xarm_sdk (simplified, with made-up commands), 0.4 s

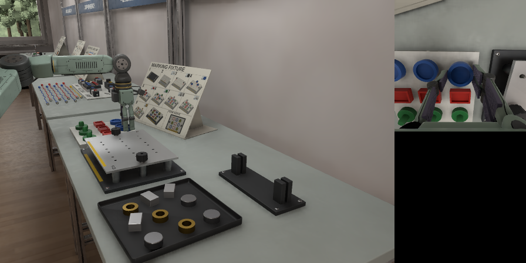R 761 170 915, 0 0 -100, -17 -99 0, 52. Base. Camera 179 -1015 1305, 59 74 -31, 78 -63 0
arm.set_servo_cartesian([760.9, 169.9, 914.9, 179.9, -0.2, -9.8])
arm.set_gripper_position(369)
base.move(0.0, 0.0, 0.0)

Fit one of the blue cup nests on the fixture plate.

arm.set_servo_cartesian([752.6, 130.0, 982.4, 179.9, -0.2, -9.8])
arm.set_gripper_position(298)
base.move(0.0, -0.2, 0.0)
